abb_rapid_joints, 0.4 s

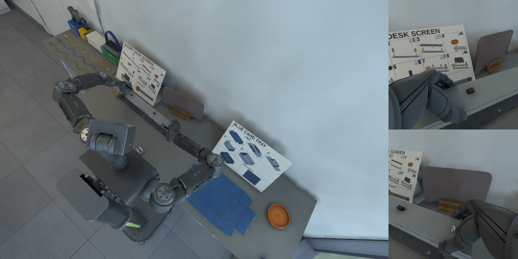R joints 75 20 -102 110 21 -56 125, 468 111 132, 0 58 -82, 100 1 0, 51, tips 13 2 105, 17 66 105, 4 66 105, -11 66 102, -23 73 92. L joints -63 96 31 74 164 -42 -44, 464 500 137, 1 -57 -82, -100 -1 0, 51, tips 12 -7 104, 18 -70 105, 3 -70 106, -11 -71 102, -23 -75 91. Torso joints 711. Base. Camera -2 -312 1251, 43 22 -87, 62 -77 12
T_ROB_R: MoveAbsJ [74.7,20.1,-102.4,109.7,21.5,-56.5,124.8], vmax, fine, tool0;
T_ROB_R: g_MoveTo 50.6;
T_ROB_R: Set_thumb [12.6,2.5,105.0];
T_ROB_R: Set_index [17.5,65.6,105.1];
T_ROB_R: Set_middle [3.5,65.8,104.9];
T_ROB_R: Set_ring [-10.6,66.1,101.9];
T_ROB_R: Set_little [-23.1,73.1,92.2];
T_ROB_L: MoveAbsJ [-63.5,96.1,30.8,74.0,164.2,-42.2,-43.7], vmax, fine, tool0;
T_ROB_L: g_MoveTo 50.8;
T_ROB_L: Set_thumb [12.2,-6.8,104.4];
T_ROB_L: Set_index [17.7,-69.9,105.4];
T_ROB_L: Set_middle [3.2,-70.5,105.6];
T_ROB_L: Set_ring [-11.0,-70.8,102.0];
T_ROB_L: Set_little [-23.2,-75.1,91.2];
Set_torso [711.3];
Set_base [0.0,0.0,0.0];

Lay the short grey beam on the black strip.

T_ROB_R: MoveAbsJ [74.1,20.1,-102.4,109.5,20.9,-56.4,125.0], vmax, fine, tool0;
T_ROB_R: g_MoveTo 35.5;
T_ROB_R: Set_thumb [13.2,23.4,104.0];
T_ROB_R: Set_index [17.4,57.3,103.9];
T_ROB_R: Set_middle [3.7,58.4,103.2];
T_ROB_R: Set_ring [-10.4,64.2,102.1];
T_ROB_R: Set_little [-23.5,72.6,91.5];
T_ROB_L: MoveAbsJ [-62.7,95.4,30.6,74.5,162.9,-42.1,-42.7], vmax, fine, tool0;
T_ROB_L: g_MoveTo 36.1;
T_ROB_L: Set_thumb [14.0,-29.3,101.4];
T_ROB_L: Set_index [17.8,-58.3,104.0];
T_ROB_L: Set_middle [3.3,-62.0,104.3];
T_ROB_L: Set_ring [-10.8,-66.7,102.3];
T_ROB_L: Set_little [-22.9,-73.2,91.4];
